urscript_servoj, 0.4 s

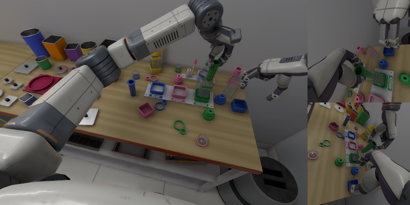R joints 87 67 -75 108 105 -67 -21, 510 -245 193, 0 0 -100, 50 87 0, 67, tips 15 6 124, 24 88 126, 7 88 125, -10 40 66, -21 39 60. L joints 80 6 -63 77 63 -74 14, 613 -113 207, 5 -3 -100, -64 76 -5, 26, tips 15 -25 124, 24 -65 125, 7 -66 125, -10 -43 56, -22 -42 51. Torso joints 645. Base. Camera 123 17 530, 60 14 -79, 23 -97 0
servoj([1.5176, 1.1753, -1.3166, 1.8807, 1.8346, -1.1612, -0.3622]) # right
rq_move(77) # right
set_thumb([0.015, 0.006, 0.124]) # right
set_index([0.024, 0.088, 0.126]) # right
set_middle([0.007, 0.088, 0.125]) # right
set_ring([-0.010, 0.040, 0.066]) # right
set_little([-0.021, 0.039, 0.060]) # right
servoj([1.4030, 0.1116, -1.0968, 1.3483, 1.0994, -1.2924, 0.2504]) # left
rq_move(186) # left
set_thumb([0.015, -0.025, 0.124]) # left
set_index([0.024, -0.065, 0.125]) # left
set_middle([0.007, -0.066, 0.125]) # left
set_ring([-0.010, -0.043, 0.056]) # left
set_little([-0.022, -0.042, 0.051]) # left
set_torso([0.645])
set_base([0.000, 0.000, 0.0000])

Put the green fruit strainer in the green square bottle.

servoj([1.5177, 1.1763, -1.3164, 1.8820, 1.8347, -1.1610, -0.3620]) # right
set_thumb([0.015, 0.005, 0.124]) # right
set_index([0.024, 0.088, 0.125]) # right
set_middle([0.006, 0.088, 0.125]) # right
set_little([-0.021, 0.039, 0.059]) # right
servoj([1.3124, 0.1297, -1.1333, 1.3742, 1.0369, -1.2238, 0.2536]) # left
rq_move(227) # left
set_thumb([0.017, -0.034, 0.122]) # left
set_index([0.023, -0.059, 0.124]) # left
set_middle([0.006, -0.064, 0.124]) # left
